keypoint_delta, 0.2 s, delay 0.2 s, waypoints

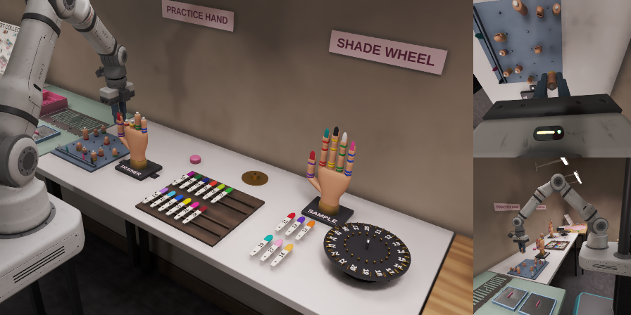R -377 650 1416, 0 100 0, 57 -1 82, 18. Base. Camera 1558, 2 49 87, 100 -4 0

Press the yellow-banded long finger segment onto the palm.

R533420434511499516491499487 B500500500
